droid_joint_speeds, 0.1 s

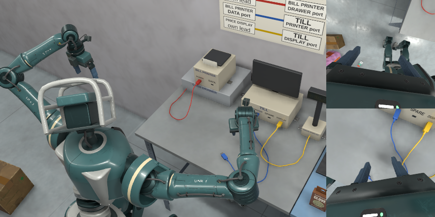R joints 115 68 -112 101 101 -66 -5, 508 -324 102, 32 22 -92, 59 -81 1, 60. L joints 8 131 30 107 -37 106 -146, 281 308 344, 0 0 -100, 0 -100 0, 110. Torso joints 287. Base. Camera -314 -771 1197, 49 53 -70, 61 -77 -16

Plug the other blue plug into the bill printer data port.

[0.13, 0.72, 0.05, 0.53, 0.33, -0.27, -1.12, 0.45, 0.00, -0.01, -0.01, 0.02, -0.01, -0.01, 0.01, 0.00, 0.007, 0.000, 0.000, 0.00]
